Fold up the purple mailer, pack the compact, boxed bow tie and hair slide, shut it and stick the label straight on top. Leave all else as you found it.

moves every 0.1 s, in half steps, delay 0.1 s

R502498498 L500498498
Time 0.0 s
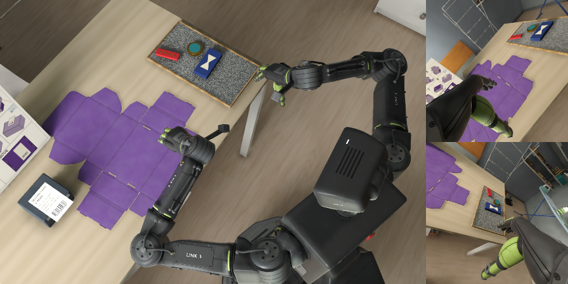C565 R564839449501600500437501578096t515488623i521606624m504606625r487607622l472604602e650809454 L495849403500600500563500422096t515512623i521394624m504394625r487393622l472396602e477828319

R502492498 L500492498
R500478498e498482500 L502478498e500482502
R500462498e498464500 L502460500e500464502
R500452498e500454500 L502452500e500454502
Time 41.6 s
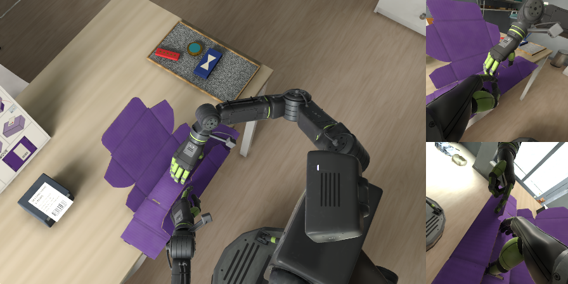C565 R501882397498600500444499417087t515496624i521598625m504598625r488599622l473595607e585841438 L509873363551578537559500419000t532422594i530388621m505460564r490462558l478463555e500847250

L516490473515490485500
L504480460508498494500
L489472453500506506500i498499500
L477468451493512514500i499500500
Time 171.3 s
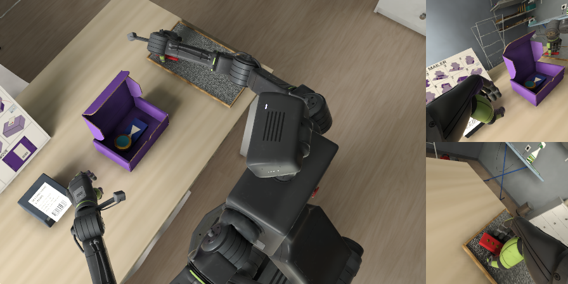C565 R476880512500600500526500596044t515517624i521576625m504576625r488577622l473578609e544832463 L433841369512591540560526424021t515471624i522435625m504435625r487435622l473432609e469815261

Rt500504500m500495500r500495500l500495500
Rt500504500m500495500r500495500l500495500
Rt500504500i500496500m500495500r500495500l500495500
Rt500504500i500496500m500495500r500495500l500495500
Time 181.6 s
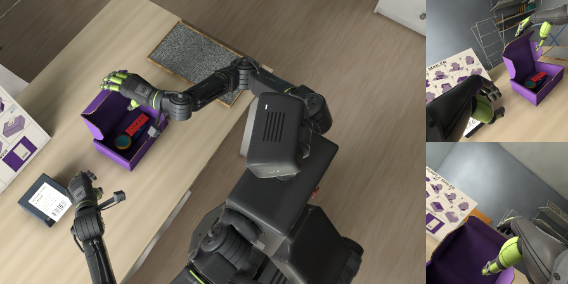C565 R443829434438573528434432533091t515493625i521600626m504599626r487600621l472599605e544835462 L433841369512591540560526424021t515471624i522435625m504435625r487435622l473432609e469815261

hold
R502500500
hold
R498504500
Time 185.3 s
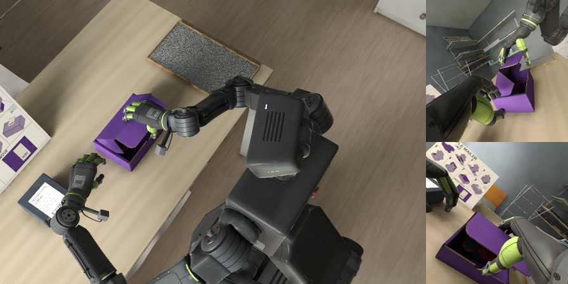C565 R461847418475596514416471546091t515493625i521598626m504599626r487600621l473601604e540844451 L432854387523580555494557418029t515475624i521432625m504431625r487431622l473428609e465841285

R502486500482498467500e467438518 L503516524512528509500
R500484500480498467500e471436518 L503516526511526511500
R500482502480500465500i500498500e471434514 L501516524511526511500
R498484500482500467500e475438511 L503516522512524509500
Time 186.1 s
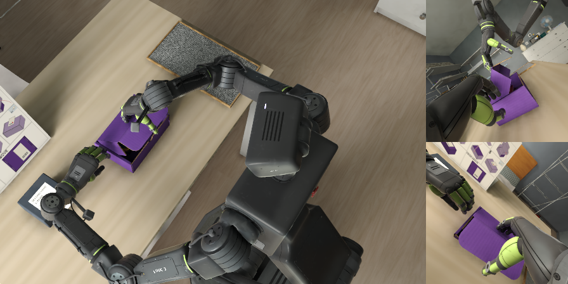C565 R462842418516598491414518547091t515493625i521599625m504600626r487600621l473601604e529823456 L432860395533575557463566435029t515475624i521432625m504431625r487431622l473428609e461844305

Ri500499500 L502498500
hold
hold
L502496502
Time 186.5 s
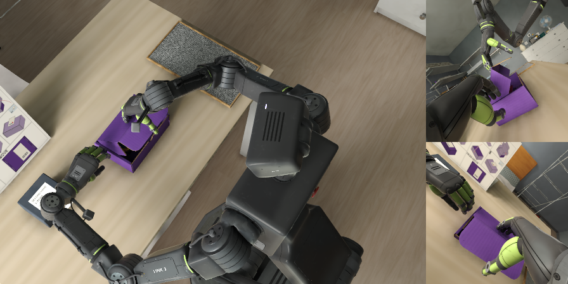C565 R462842418515598492414517547091t515493625i521599626m504600626r487600621l473601604e530823456 L432860395533576557463566434029t515475624i521432625m504431625r487431622l473428609e461843305

hold
Ri500500499
hold
hold
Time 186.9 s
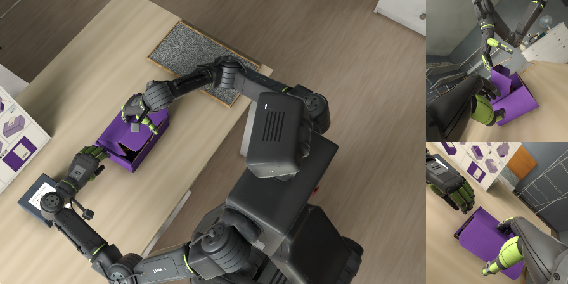C565 R462842418515598492414517547091t515493625i521599625m504600626r487600621l473601604e530823456 L432860395533576557463566434029t515475624i521432625m504431625r487431622l473428609e461843306

R504500500500498500500t500511500i500500501r500487500l500490504e500492504 L517508513500498500500
R504502500e503488510 L529520524500496500500
R502502502500498500500t500510500r500487500e503488510 L527524522
R500502504t500509499r500501500l500493502e502490506 L515524511
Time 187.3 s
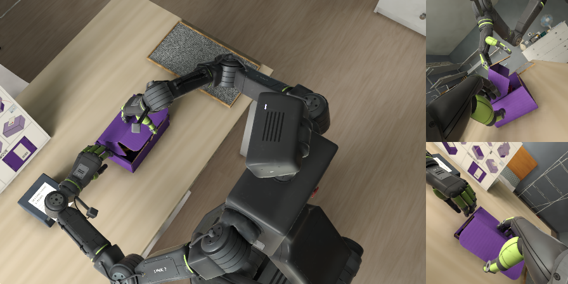C565 R463843418515599492413517546084t515502625i521600625m504600626r487591621l473593608e530822457 L435863398532576557464566434029t515475624i521432625m504431625r487431622l473428609e462845306

R498500504t500505500i500495501m500497500r500505500l500503499e500486506 L506524504
R496500504498500498500t500504500i500494500m500496500r500505500l500504499e500484506 L504526502
R496500504t500503500i500493500m500495500r500499500l500504499e500484506 L506524502m499502501
R496500506i500494500m500496500r500498500e502488506 L506522502m499504501
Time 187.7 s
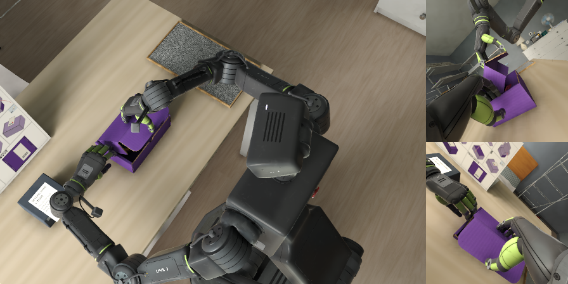C565 R462843418516598492413518546075t515508625i521598626m504598626r487593621l472593608e530819458 L436866399532574559464567435031t515475624i521430625m504428624r487431622l473428609e464847307

R496500506t500504500i500495500m500496500l500497501e500490504 Lm499505501
R496500506t500505500i500495500m500496500r500498500l500497501 Li500503500m500506501
R496500506i500495500l500497501 Lm500507501
R496500506t500505500i500495500m500497500l500497501 Li501504500m500508501
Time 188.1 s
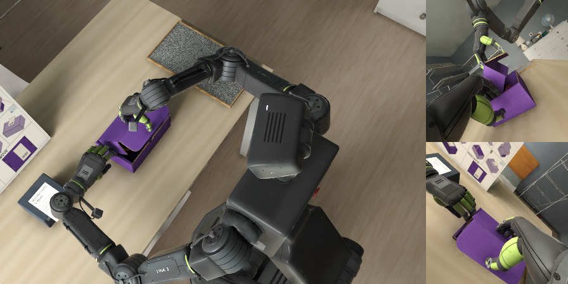C565 R460843419516598492413518546067t515511625i521593626m504593626r487590621l472591608e530817459 L436866399532574560464568436032t515475624i521429626m504427625r487431622l473428609e464847307

Rt500505500m500497500r500498500l500497501 Lm500509500
R500500502i500495500l500497500 L506522504m500509500
R500500502t500505499m500497499l500497500 Lm500509500
R500500502498500498500i500495500r500499500 Li500503499m500510500
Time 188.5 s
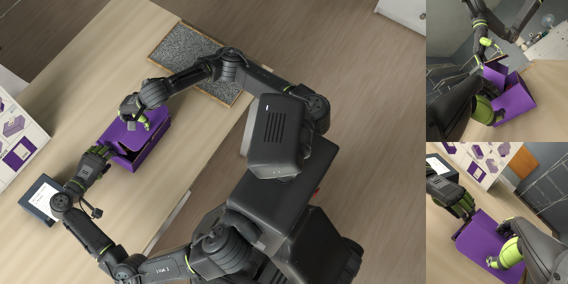C565 R460843419516598492413518546061t515514625i521589625m504590626r487588621l472587610e530816459 L436866399532574560464568436031t515475624i522431626m504428626r487431622l473428609e464847307

Rt500505499i500495500m500497500r500499500l500498500 Lm500510499
R502500502500500500500t500504500i500495500m500497500l500498500
Rt500504500i500495500m500496500r500499500l500497500 Li499502499m500510498
R502502502502500502500t500504500i500495500m500496500 Lm499511498
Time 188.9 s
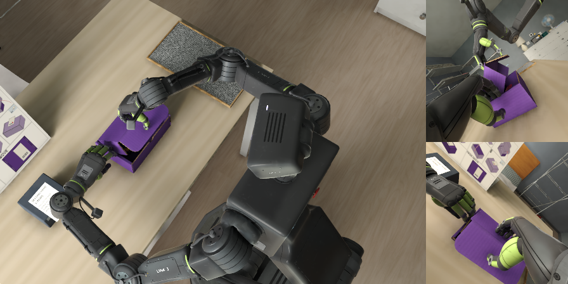C565 R460843419517598491413519546054t515518624i521587625m504587625r488587621l473584609e530816459 L436865399532573560464568436030t515475624i522432625m504429626r487431622l473428609e464847307

R502508502507502512500i500495500r500499500l500498500
R504514502513504525500t500504500i500495500m500497500r500499500l500498500
R504514502516502531500t500505499m500497500 Lm500511498
R504512502518502531500t500506499i500497500r500499500l500498500 Li500501500m500512498
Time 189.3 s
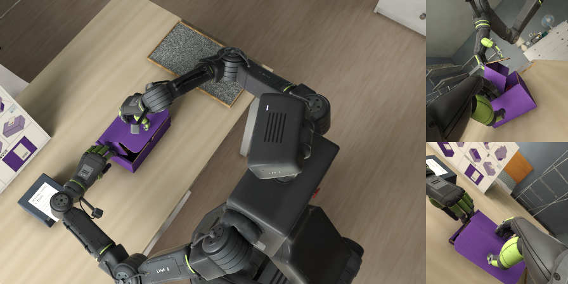C565 R460845419508600496412509548049t515519624i521583625m504583625r488586621l473582609e532818460 L437865399532573560464568436029t515475624i521432625m503429626r487431622l473428609e464847307

R504512500516500531500i500497500m500497500l500498500 Lm501512498
R504512500516500531500i500497500r500499500l500498500
R502510502511500521500t500504500i500497500r500499500l500498500
Rm500499500 Lm500513498
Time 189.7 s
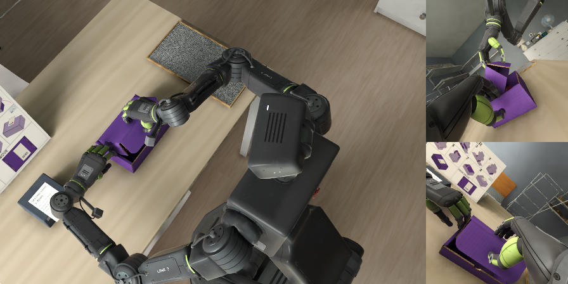C565 R460847419485598509414483547043t515522623i521579625m504580625r488585621l473579609e536822463 L436865399532573560464568436029t515475624i521432625m504429626r487431622l473428609e464847307

Rt500501500i500499500 Li501500500
Ri500501500
R498502504500500502500t500502500i500499500r500499500 Lm501513497
R498504504507500512500t500503500 Li500499500
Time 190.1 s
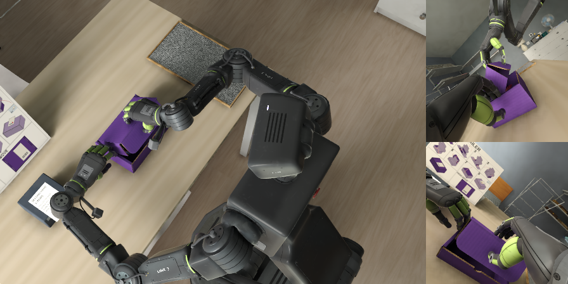C565 R460847419481598510414479547042t515522624i521579625m504579625r488585621l473578609e537823463 L437865399532573560464568436029t515475624i521432625m503430626r487431622l473428609e464847307

R498508504515502525500t501505500i500497500m500498500l500498500 Lm501514497
R496512506516502531500r500499500
R496512506516500533500e516514505
R496510504515500527500 Lm500514496
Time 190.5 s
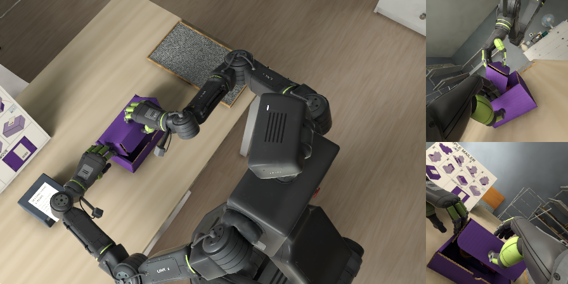C565 R459848420465592519420460544037t515525624i521576625m504578625r488584621l472576609e539826463 L436865399531573560464568436029t515475624i521432625m504430626r487431622l473428609e464847307

R496506504507500514500r500499500
hold
Rt500504500i500497500m500498500l500498500 Lm501514496
R498500502r500499500 L500500502500500500500
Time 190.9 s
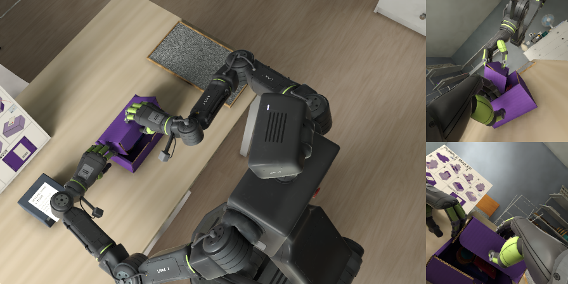C565 R458849420457587523424451542036t515526624i521576625m504578625r488583621l472576609e540827464 L437865399531573560464568436029t515475624i521432625m504430625r487431622l473428609e464847307

hold
Lm500512497
Rt501504499i500495499m500497500r500499500l500498500 Lm499495502
Lm499489503
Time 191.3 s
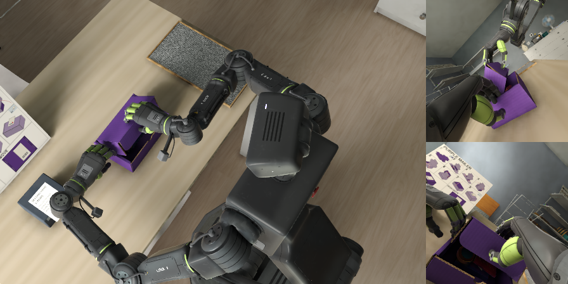C565 R458849420457587523424451542034t514527624i521576626m504576625r488582621l472574609e540827464 L436866400532573560464568436023t515475624i521431625m505444622r487431622l473428609e464848307

Ri500496499 Li499500501m500489503
R504502500504500508500t501505499r500499500l500499500 L504508500496500500500i499501501m500492502
R504506502509500517500 L506518498492500500500m500493502
R504508502509500517500 L508522500492500502500m500493502
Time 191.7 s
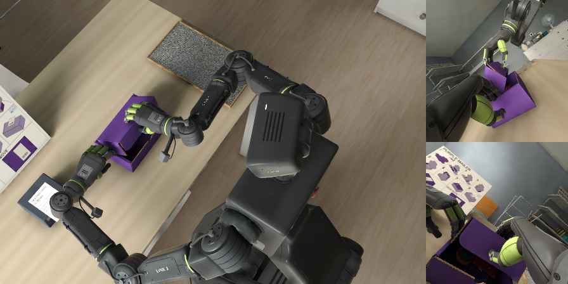C565 R458849420454585525425447541033t515527624i521575625m504575625r488581621l472572609e540828464 L436866399532574560464567435028t515475624i521429626m504434624r487431622l473428609e464848307

Rt501503500i500498500m500499500 Li500504499
Rt501501500 Lm500495502
Rt501499500i500499500 Li501507498
L510518505i501508498
R504508500504500506500t501499500m500500499 Li501509498m500495503
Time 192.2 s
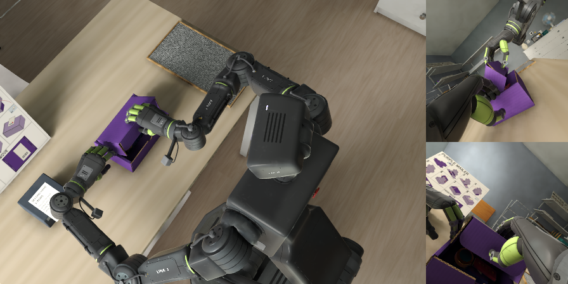C565 R458850420449582528428442539033t515527624i521575625m504575626r488581621l472572609e541829464 L436866399531574559465567435031t515475624i521426626m504432624r487431622l473428609e464847306

R510518497509500515500t501499501 Li500510498
R512526497511500519500i499500500 Li500511498
R512528497511500519500t501501500i500499500 Li500512498m500495504
R510528497513500519500e506520492 Li500512498m500494504
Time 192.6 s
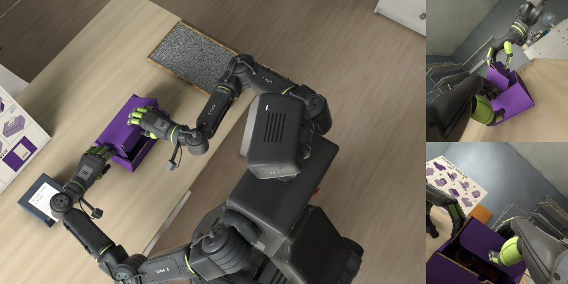C565 R459852419442576531433434536034t515526624i521575625m504575625r488581621l472572609e543833463 L436866399531574559465567435030t515475624i521427626m504432624r487431622l473428609e464848306

R510528497513502521500i500499500e503518490 Li500513498
R508528498513502521500 Li500513498m500493504
R508530498511500519500t500503500i500498500m500499500 Li500514497
R506522500507500514500t500504500
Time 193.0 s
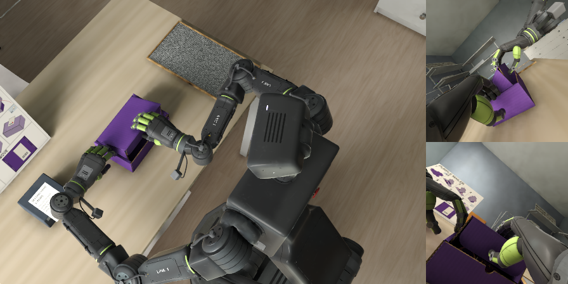C565 R461857418432563538444423529034t515526624i521575625m504575625r488581621l472572609e544837461 L436866399531574559465567435030t515475624i521428626m504433625r487431622l473428609e464847306

R502510502504500506500i500497500 Li499515497m500492504
Rt500502500i500498500
Rt500501500 Li499515497m500491504
Rt501500500i500499500 Li499516496m500490504
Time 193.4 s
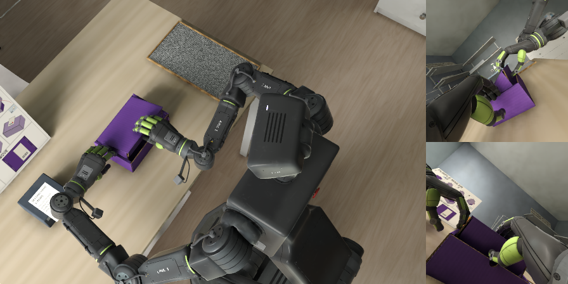C565 R462860418429558540449418526034t515527624i521575626m504575625r488581621l472572609e545839460 L436866399531574560465567435029t515475624i521429626m504433625r487431622l473428609e464848306

R502496504494498492500t500499500
R506490502485496479500
R508488500480496471500i500499500m500500501 Li499517495m500489503
R508492498480498467500e493478512
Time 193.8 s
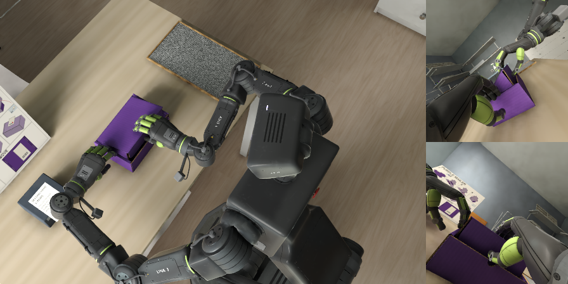C565 R463859418434567534440426531037t516524624i521576626m504576625r488581621l472572609e546838461 L436866399531574560465567435029t515475624i521429626m504433625r487431622l473428609e464848306

R506498498482500467500t500504499e490478507 L508514506i499518494m500488503
R504502498482500467500t500506499i500496499m500497499 L506504508
R506506498482498465500t500496500m500496499r500497500l500503500 L502494504m500487504
R506506498482498465500i500495499m500495499r500493500 L500486498496500502500i500516495
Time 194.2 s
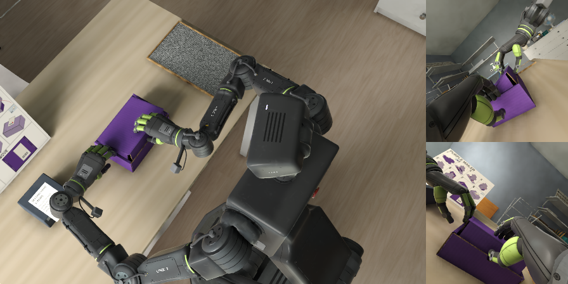C565 R464860417454585524424448539034t516527624i521576625m504576626r488581621l472572609e545834463 L436866399531575558464566434026t515475624i520439623m504429626r487431622l473428609e464847307

R504504498484500469500 L495476488i501493503m500497501
R504502498i500498500m500496499 L495482488i501487505m500507498
Li500487504m500509497
Ri500501501m500496500 Li500493501m500508497
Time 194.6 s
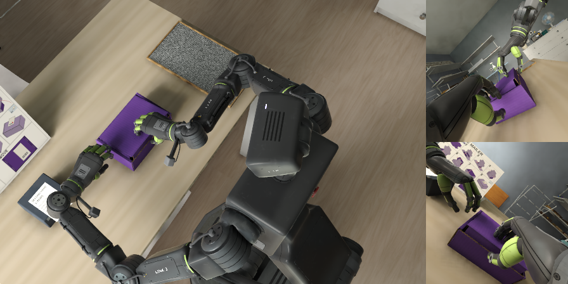C565 R465861416469594516417465543037t515521624i521572625m504574625r488574621l472575609e543832463 L435863398531576557464565433029t515475624i521436625m504425628r487431622l473428609e463846305

Rm500496500 Li500497500
R502500502498500496500 L500494496
R500502502493500486500 L495488488
R500504500487500475500 L487480475
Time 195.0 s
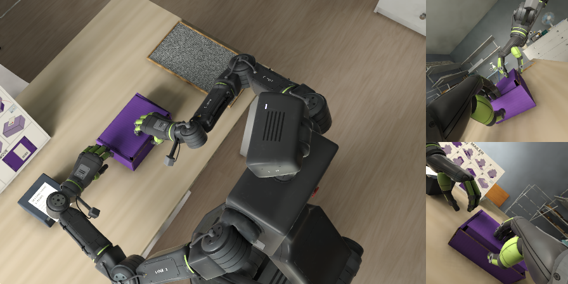C565 R465861416471595515416468543037t515521624i521573626m504572625r488574621l472575609e543832463 L434862397531576557464565433029t515475624i521432625m504431625r487431622l473428609e463846305

R500508500484500469500 L476474461
R500508500485500473500 L475472451502494500500
R502510500 L483478453506478502500
R504512500m499499500 L494486458508466502500
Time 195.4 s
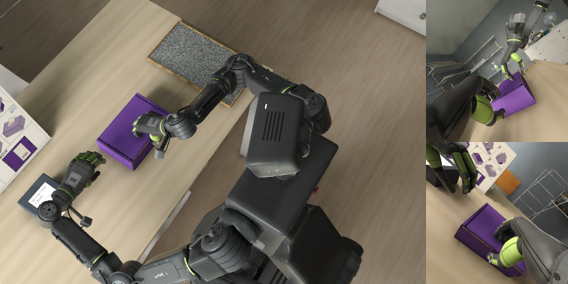C565 R465863416490599505412489546036t515521624i521573626m504571625r488574621l472575609e541830462 L429858388528575559467566433029t515475624i521432625m504431625r487431622l473428609e462843301

R504514500500500500500m499501500 L498486460510464503500
R504510500i500499499m500502500 L496484460510462503500
Rm500503500 L494486462510462503500e544504426
L494488462510462503500
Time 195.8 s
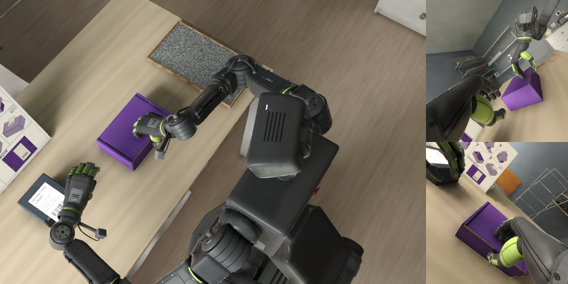C565 R466865416490599505412488546037t515521624i521574625m504571625r488574621l472575609e541831462 L427855380509571570485570430029t515475624i521432625m504431625r487431622l473428609e471847284

Ri500497500m501503501 L496488462510462503500
L496490464508462502500
Rm501504502 L496492464508464502500
Ri500497500 L496492464510464503500
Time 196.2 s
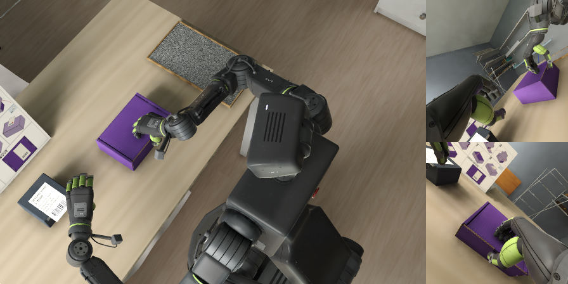C565 R466865416489599505412488546037t515521624i521574625m504572625r488574621l472575609e541831462 L425852372487566574503574433029t515475624i521432625m504431625r487431622l473428609e481847270

L494494464510462503500
Ri500496500 L494498464508462502500
Rm500504502 L496502464508462502500
L496504466510462503500
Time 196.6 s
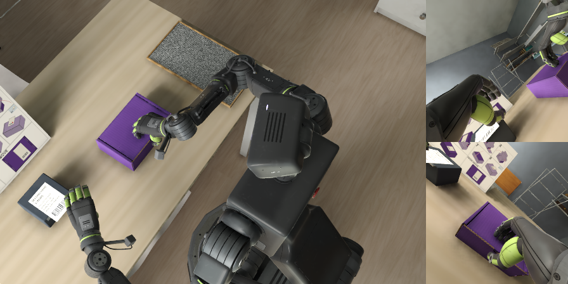C565 R466865416489599505412488546037t515521624i521574625m504572625r488574621l472575609e541831462 L423852363466561571519579442029t515475624i521432625m504431625r487431622l473428609e493848262

L494504466510462503500
Ri500495500m499504502 L494504466508464504500
L494504468508464504500
L494506468508462502500e531500492
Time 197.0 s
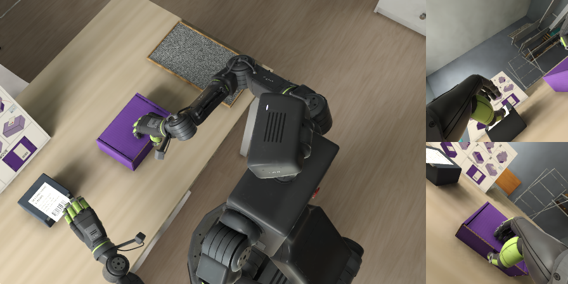C565 R466865416489599505412488546037t515521624i521574626m504572625r488574621l472575609e541831462 L421852355446555563532583455029t515475624i521432625m504431625r487431622l473428609e503849258

Ri500495499m499505501 L492508469508462502500e528508500
L483522479508466502500e529532522
Rm500505501 L468546496506474502500e531566560
L465550510504484500500e526570574
